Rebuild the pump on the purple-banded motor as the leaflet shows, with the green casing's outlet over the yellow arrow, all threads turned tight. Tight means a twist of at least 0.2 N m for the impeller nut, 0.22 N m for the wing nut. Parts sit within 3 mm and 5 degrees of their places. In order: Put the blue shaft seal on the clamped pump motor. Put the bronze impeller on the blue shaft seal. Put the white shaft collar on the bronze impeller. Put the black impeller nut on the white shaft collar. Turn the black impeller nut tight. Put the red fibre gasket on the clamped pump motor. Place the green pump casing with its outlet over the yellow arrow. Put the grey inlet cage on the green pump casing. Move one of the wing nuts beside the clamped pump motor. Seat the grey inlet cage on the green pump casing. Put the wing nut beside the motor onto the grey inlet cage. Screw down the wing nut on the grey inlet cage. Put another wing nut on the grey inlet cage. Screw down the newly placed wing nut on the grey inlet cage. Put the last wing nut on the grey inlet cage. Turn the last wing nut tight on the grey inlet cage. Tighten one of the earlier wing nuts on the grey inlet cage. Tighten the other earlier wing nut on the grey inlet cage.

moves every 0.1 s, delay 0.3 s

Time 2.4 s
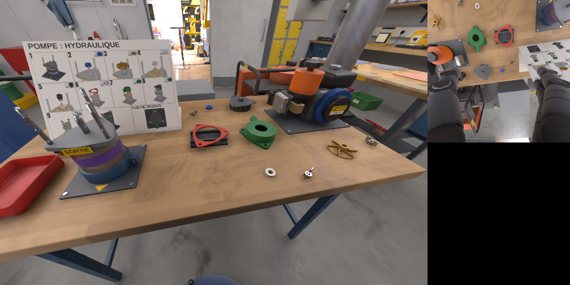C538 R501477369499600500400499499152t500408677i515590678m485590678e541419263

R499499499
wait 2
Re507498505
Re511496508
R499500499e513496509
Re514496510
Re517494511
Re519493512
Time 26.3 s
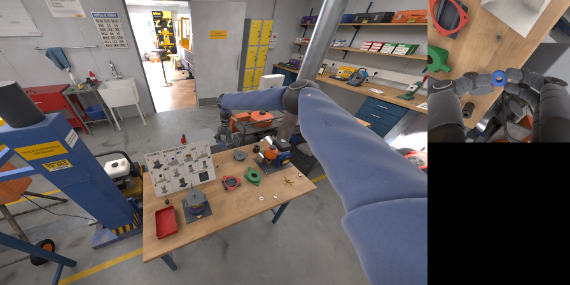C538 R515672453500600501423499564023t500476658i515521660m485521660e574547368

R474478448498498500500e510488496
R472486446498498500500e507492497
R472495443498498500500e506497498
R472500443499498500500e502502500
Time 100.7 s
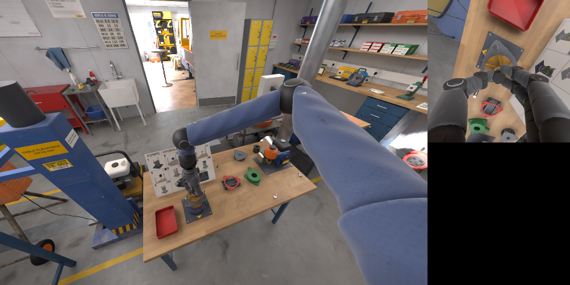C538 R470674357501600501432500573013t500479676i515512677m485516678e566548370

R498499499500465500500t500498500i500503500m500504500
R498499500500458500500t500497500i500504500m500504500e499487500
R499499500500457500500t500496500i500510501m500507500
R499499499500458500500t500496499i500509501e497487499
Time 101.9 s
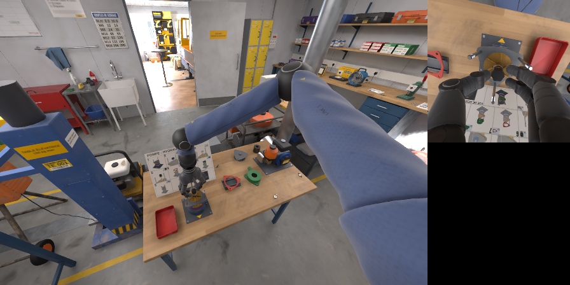C538 R469674358500600502416501446029t500473676i515522677m485525678e561535368

R499499499500458499500
R499500497500458500500m500506501
R499500497500458500500m500507501e491487497
R499499499500458499500m500503501
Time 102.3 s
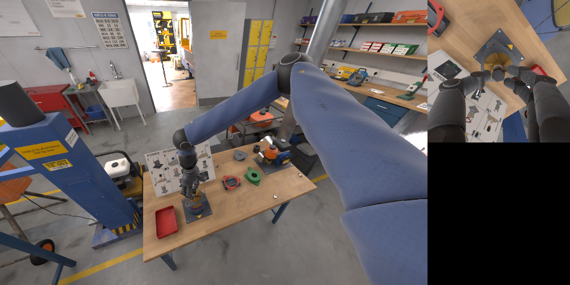C538 R469674358500600501464501407028t500473676i515526678m485520677e558528367

R499499500500458499500
R499499500500458500500m500499500e490485496
R500499499500458500500
R499498499500458500500
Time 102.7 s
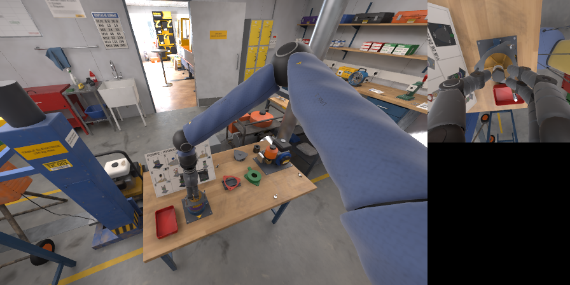C538 R469674357500600501527501404031t500473676i515526678m485526678e553522366

R499499499500459500500
R499499499500458499500e487485495
R500499500500458499500i500501501
R499499499499458500500e501499500
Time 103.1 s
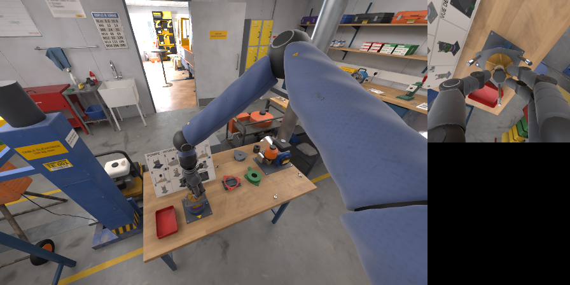C538 R470674357500600501574501433031t500473676i515526678m485526678e549515364

R500499499499458500500e506505502
R500499500500458500500
R500499499500458500500e497499499
R499499498500458500500e504505502
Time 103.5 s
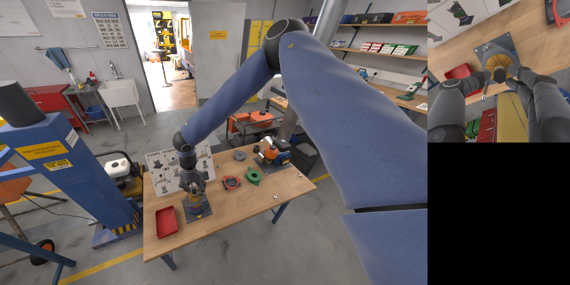C538 R470674357500600501600500498030t500473676i515526678m485526678e545511363

R499499499500458500500
R499499499500458500500e502504501
R498498499500461499500e503505502
R499499499500476499500
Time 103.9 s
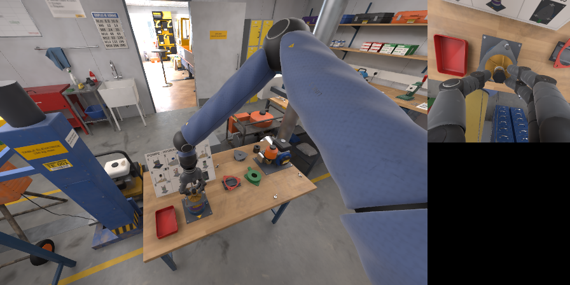C538 R470674357500600501582499557030t500473676i515526678m485525678e545511363

R499499499500492500500
hold
hold
R499499499500492500500t500504500i500495499m500496500
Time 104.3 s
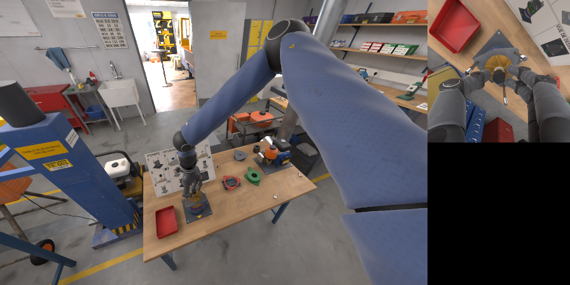C538 R469674357500600501542499591030t500473676i515526678m485525678e545511362

R499499499500486500500i500494499
R499499499500490500500t500504500i500494500m500495500
Rt500504500i500495500m500495500
R499499499t500499500i500496500m500496500
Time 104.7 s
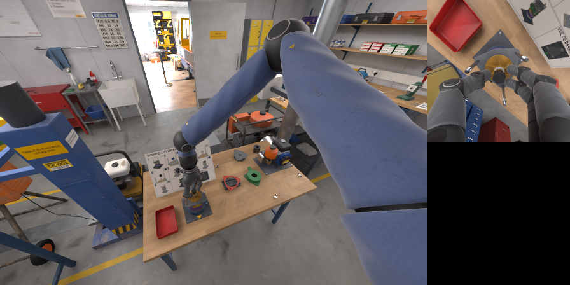C538 R470674357500600501537499593028t500474676i515525678m485524678e545510362

R499499499500503499500t500499500i500495500m500495500
R499499499500518500500i500495500m500501500
R498499499500534500500i500495500m500501500
R499499499501542500500t500510497i500494497m500492497
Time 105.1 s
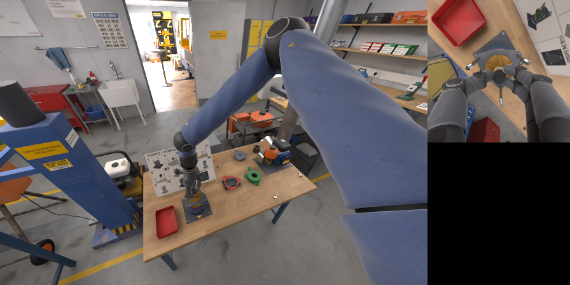C538 R470674357500600501529499596019t500477677i515518678m485519678e544510362

R499499498501544500500t500519492i500488494m500483494e513517506
R499499498500543500500t500526488i500482491m500478491
R499499498500543500500t500524489e512517505
R499498497501544500500i500482492m500478491
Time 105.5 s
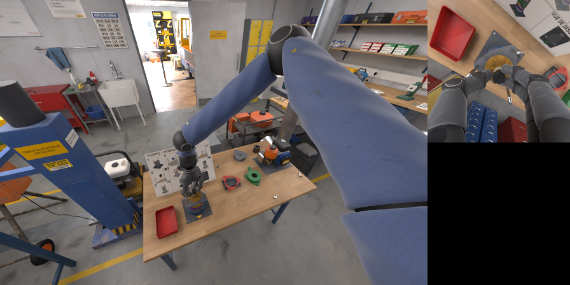C538 R469674357500600501566499576016t500478676i515514678m485519678e548514364

R499498497501543500500
R499498497500543501500e510516503
R498498497500543501500
R498498496500543500500
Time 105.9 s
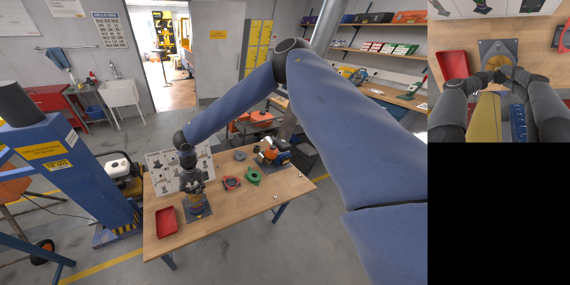C538 R469674357500600501596499528013t500480675i515513677m485518678e553521366

R498498496500543500500
R497498496500543501500e510517503
R496498496501544501500e507514502
R496498496501543500500
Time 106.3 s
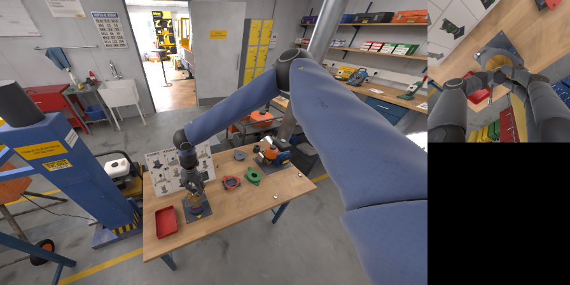C538 R470674358500600501590500456013t500480675i515513677m485517678e557527367

R496498496500543500500
R495498497500543501500
R495498497500543501500e509515502
R495498497501543501500e505514501
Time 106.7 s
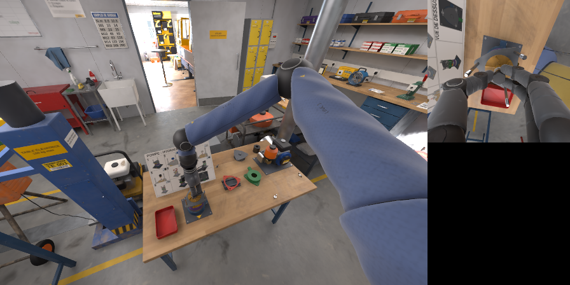C538 R470674357501600501544501410013t500480676i515513677m485517678e560533368

R494498497501543500500e504515501
R494497498500543500500e506516501
R494498499500543501500t500525489i500484493e507514501
R494498499501543501500
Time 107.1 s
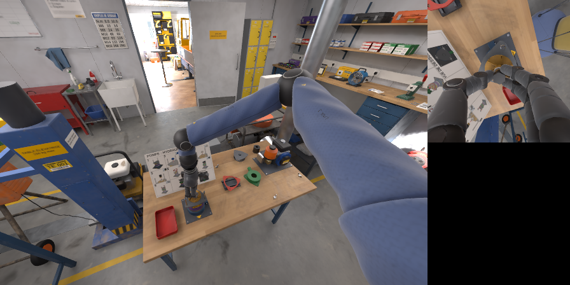C538 R470675357500600501481501402013t500480676i515512677m485517678e564541369

R494498499501544501500
R494497500501544500500e501506500
R495498500500543500500e497491500
R495497500500543501500e501494500
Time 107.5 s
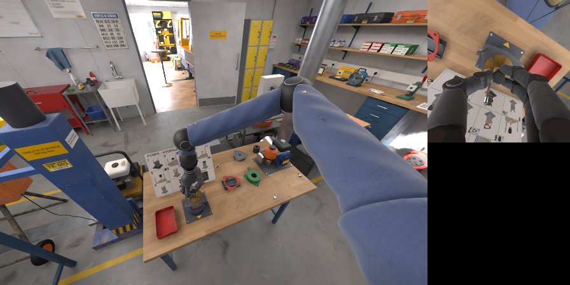C538 R470675357500600501425501433013t500479676i515512677m485516678e566547370

R495498500501543501500e503506500
R496497500501543501500e506510500
R496497500501543501500e501495500
R497498500500543500500e499493500
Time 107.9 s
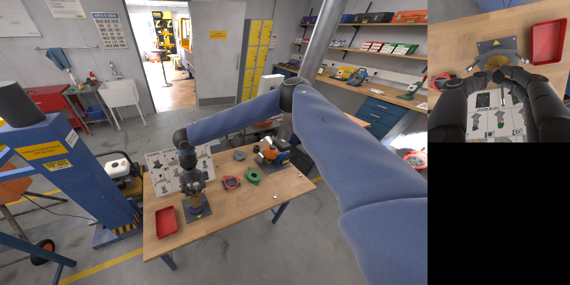C538 R470675357501600501400501493013t500478676i515511677m485516678e566548370

R497498500500541500500
R497497500501525501500
R497497500501509501500
hold
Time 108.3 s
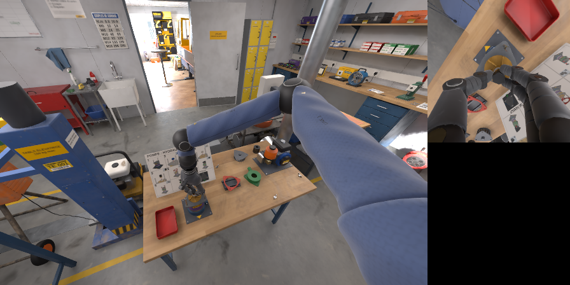C538 R469675357501600501417500555012t500479676i515511677m485516678e566547370

Rt500526488i500486493
Rt500520492i500489495m500485494
R498498500500498500500t500507497i500496498m500495498
R498498500500495500500t500499500i500501500m500501500e500495500
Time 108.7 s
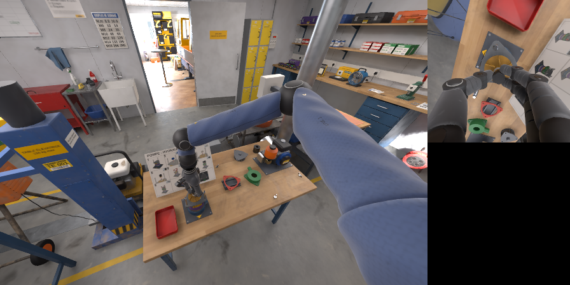C538 R469674357500600501432499573013t500479676i515511677m485516678e567549370

R498499500500481500500t500498500i500502500m500502500e498491500
R498499500500465500500t500498500i500503500m500503500
R499499499500458500500t500497500i500504500m500504500
R499498500501457500500t500495500i500511501m500507500e496487499
R499499500500458500500t500495500
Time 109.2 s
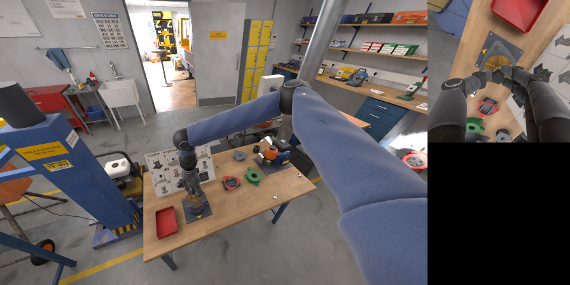C538 R469675357500600501423500564017t500476677i515513677m485518678e566548370

R499499499500458499500t500499500
R499498499500458499500t500503500i500503500e494486499
R499499498500458500500i500502500
R499499498500459500500e494485498
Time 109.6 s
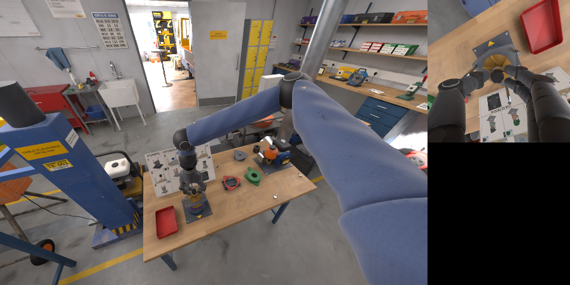C538 R469675357500600501400500506030t500470677i515522678m485524678e565542369

R500499499500458499500
R499500495500457499500
R499499496500457500500i500505501e492488498
R499498498500458500500e493486498
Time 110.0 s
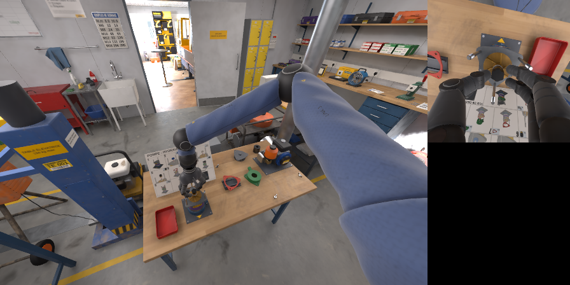C538 R469674358500600501416501446029t500473677i515522677m485525678e562535368

R500499499500458499500i500501500
R499501497500458500500m500506501
R499500497500458500500m500507502e490487497
R499498499500458499500m500503501
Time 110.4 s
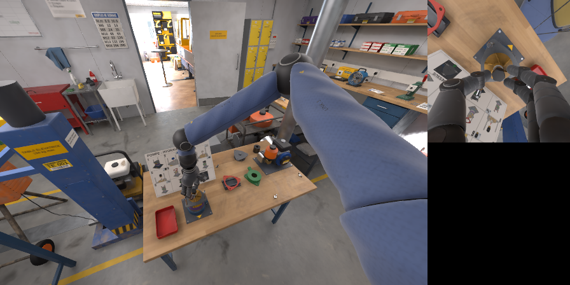C538 R469674358500600501464501407027t500473677i515526678m485520677e558529368

R499498500500458499500
R499499500500458500500m500499500e491486496
R499499500500458500500
R499499499500458500500
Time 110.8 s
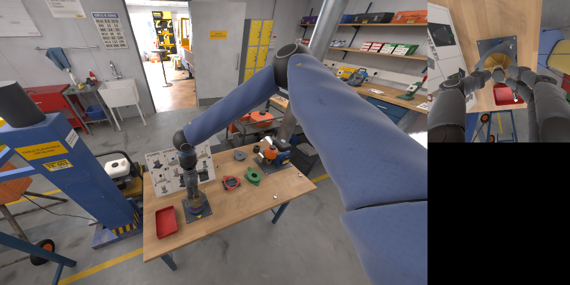C538 R469675357500600501527501404031t500473677i515526678m485526678e554523366

R500499499500458500500e491486496
R499499499500458500500
R500499500500458499500
R500499499499459500500e494493497
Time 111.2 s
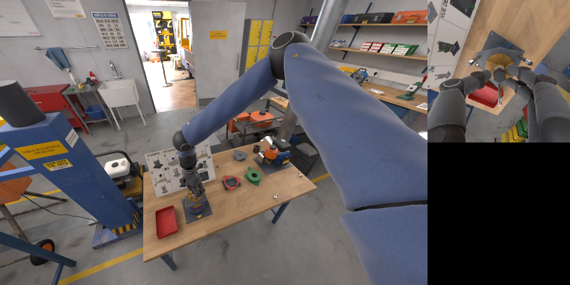C538 R469674357500600501579500439030t500473677i515526678m485526678e549516364

R499499499499459500500e503502501
R499499499500458500500
R500499499500458500500e502503501
R499499499500458500500m500502500e505506502
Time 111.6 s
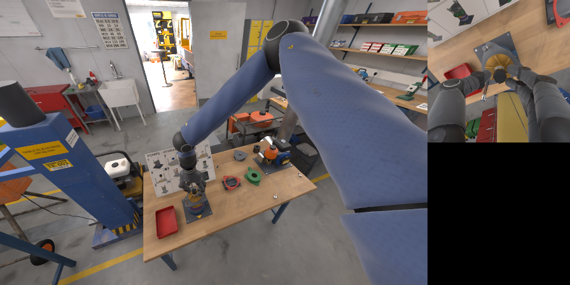C538 R470675357501600501600499497030t500473677i515526678m485525678e545511362

R499499499500458500500
R499499499500458499500e496498499
R498498499500461499500e503505502
R498499499500476500500
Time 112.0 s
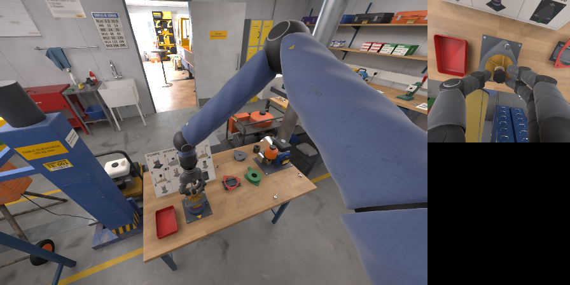C538 R470674357500600501582499557030t500473677i515526678m485525678e546511363

R500499499500492500500
hold
R499499499500500500500
hold
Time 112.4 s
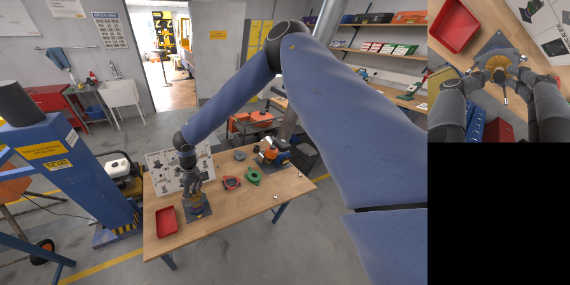C538 R469674357500600501542499591030t500473677i515526678m485526678e545511363

R499499499500499500500t500504500i500496500m500495500
R499499499500492500500t500505500
R499499499500487500500t500505500i500495500m500494500
R499499499500490500500t500505500i500495500m500494500
Rt500500499i500495500m500494500
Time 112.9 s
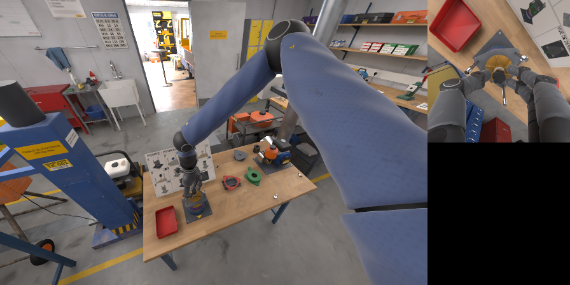C538 R469674357500600501541499591029t500474677i515525678m485525678e545511363

Rt500499499i500495500m500494499
R499499499500503500500i500495500m500500499
R499499499500518500500i500495500
R498499498500534500500i500499500
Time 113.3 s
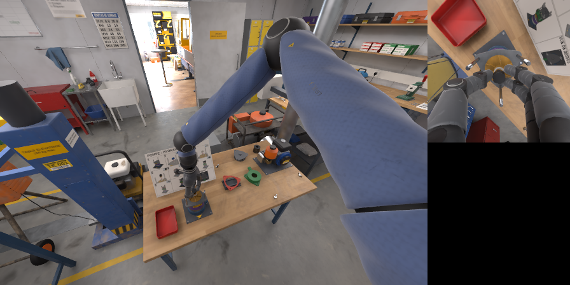C538 R470674357500600501528499596019t500477677i515519678m485519679e545510362

R499499498500541500500t500509497i500494497m500490497
R499500498501542500500t500519493i500487494m500482494
R499499498501543500500t500525489i500481491m500477491e510516505
R499499498500543500500
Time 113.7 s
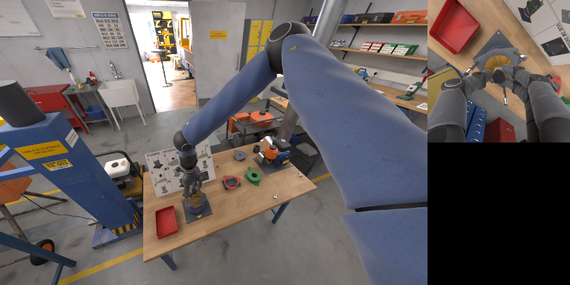C538 R469674357500600501552499585019t500476676i515515678m485520678e547513363

R499499498500543500500i500481492m500478491
R499499498500543500500e511516504
R499499497500543500500
R498499497501542500500
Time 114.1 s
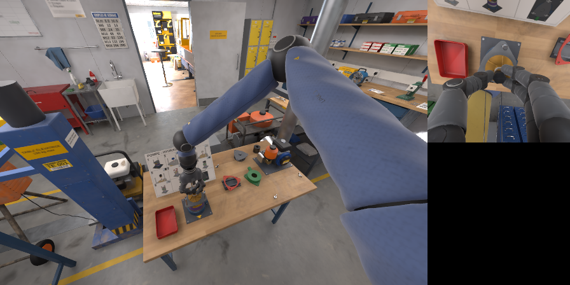C538 R469675357500600501593500537013t500480675i515513677m485517678e552520365

R498499497501542500500
R497499497500543501500e510516503
R497499497500543501500
R497499496500542500500
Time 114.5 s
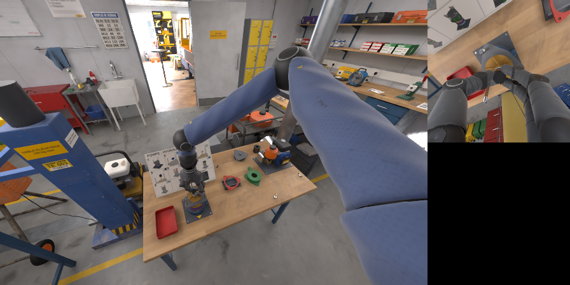C538 R470674358500600501597500474013t500480675i515513677m485517678e556526367

R496498496500542500500
R496498497500543501500e507516501
R496499497501543501500
R495498497501542501500
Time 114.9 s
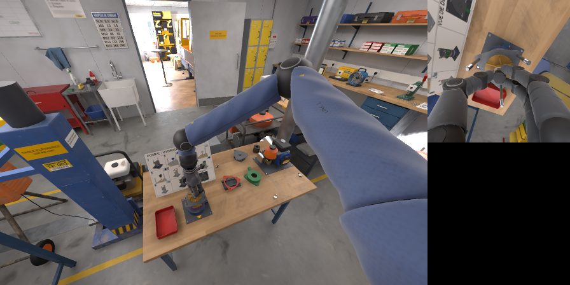C538 R470675358500600501562500421013t500480675i515513677m485517678e560533368

R495498497500542501500
R495498498500543500500e504513501
R495498498500543500500
R494498498501543501500
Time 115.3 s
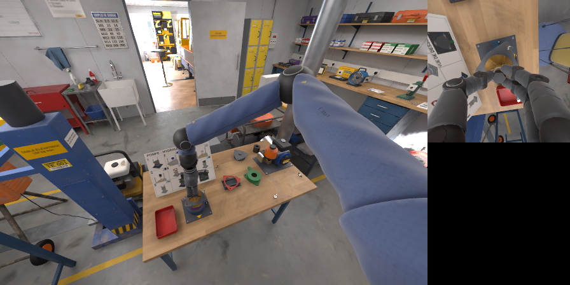C538 R470674357500600501502501400013t500479676i515513677m485516678e563539369

R495498498501542501500
R495498499501542501500i500484493m500480492e503513500
R495498499500543500500e502509501
R495498500500543500500e497495500
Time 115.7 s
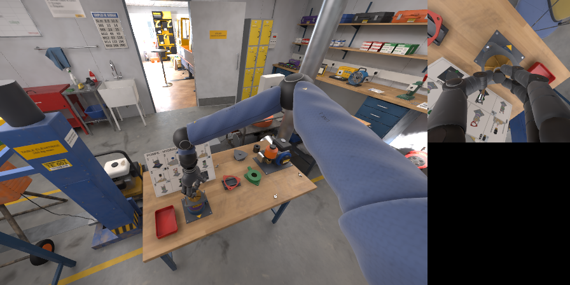C538 R470674357500600501441501419013t500479676i515512677m485516678e566545369

R495499500501542501500e499491500
R496498500501543501500e504502500
R496498500500543501500e505509500
R496498500500542500500e498495500
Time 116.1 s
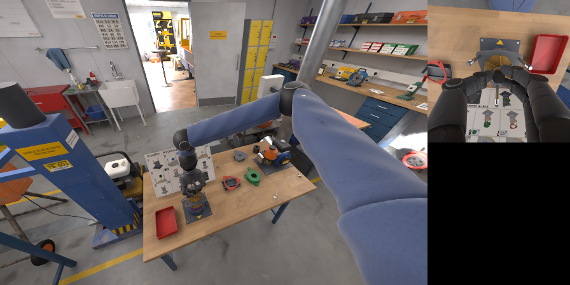C538 R470675357501600501405501470013t500478676i515512677m485515678e566548370

R497498500501542500500e498493500
R497498500501540500500
R497498500500525501500t500526488i500485493
R497498500500509501500
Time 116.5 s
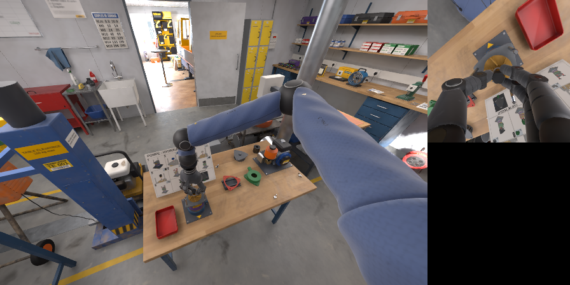C538 R469675357500600501406500533013t500478676i515512677m485515678e566547370

hold
hold
R497498499500498500500t500520492i500489495m500485494
R497499499500495500500t500507497i500496498m500495498
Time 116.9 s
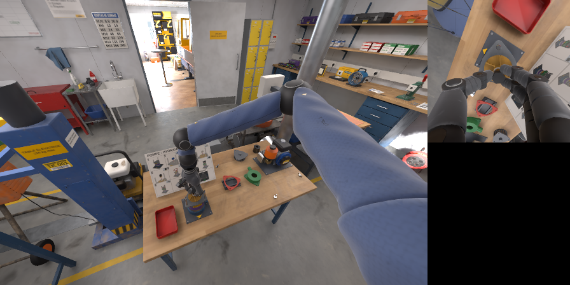C538 R470675357500600501425499567013t500478676i515511677m485515678e567549370

R498499500500481500500t500499500i500501500m500501500e499491500
R498499499500466500500t500498500i500502500m500502500
R498499499500459500500t500498500i500503500m500503500
R499499500500458500500t500497500i500504500m500504500e497488499
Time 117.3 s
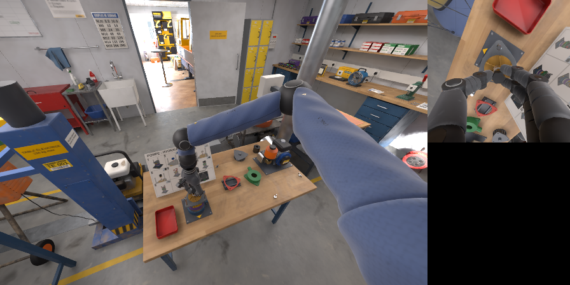C538 R469675357500600501424500565014t500477676i515512677m485515678e567549370

R499499500500458500500t500495500i500511501m500509500
R499499499500459499500t500495500m500507500
R499498499500459499500t500498500e494487499
R499499498500459500500t500502500i500503500
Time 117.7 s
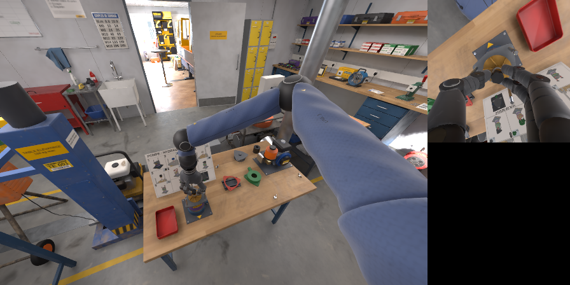C538 R469675357500600501401500514021t500473676i515515677m485519678e565544370

R499499498500459500500t500504500i500502500e497486499
R500499497500459499500
R499500495500459500500i500506501
R499499497500459500500i500505501e494488498
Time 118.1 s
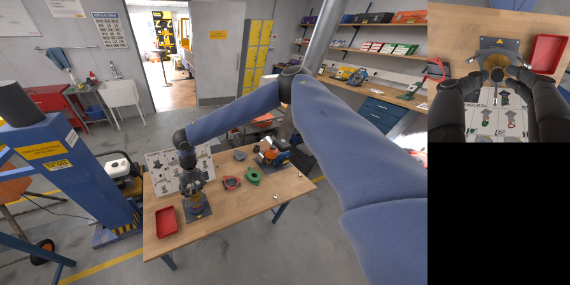C538 R469674358500600501411501454032t500470676i515524678m485525678e563537369

R499498499500459500500i500501500
R500500498500458499500e490485497
R499500497501458499500m500507501
R499500497501458500500m500507501
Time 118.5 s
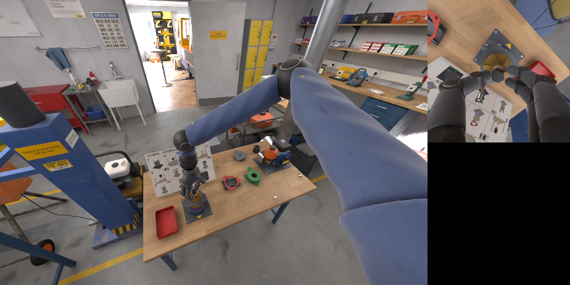C538 R469675357500600501454501411029t500473676i515526678m485523678e560532368

R499498499500459500500m500502500e492486497
R500499500500460499500
R499499500500459499500m500499500
R499499500500459500500e490487496
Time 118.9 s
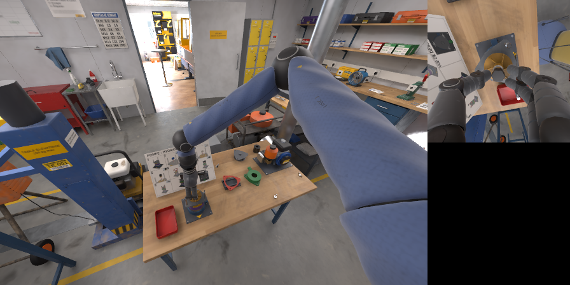C538 R469674357500600501515501401031t500473676i515526678m485526678e556525367

R499499500500459500500
R499498499500459500500
R499499498499459500500e489488496
R500499499500460499500
